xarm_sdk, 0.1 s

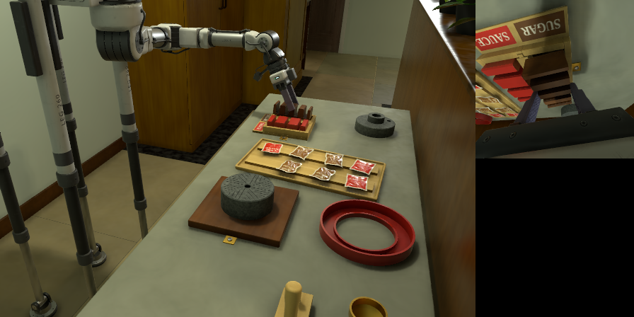R 659 330 67, 48 -9 -88, -2 99 -11, 57. Base. Camera 908 -909 522, -30 83 -47, 94 34 2
arm.set_servo_cartesian([659.0, 329.9, 67.2, -172.9, 28.1, -175.6])
arm.set_gripper_position(441)
base.move(0.0, 0.0, 0.0)

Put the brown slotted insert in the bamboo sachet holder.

arm.set_servo_cartesian([660.6, 331.0, 65.2, -173.0, 28.4, -175.5])
arm.set_gripper_position(365)
base.move(-0.1, -0.1, 0.0)
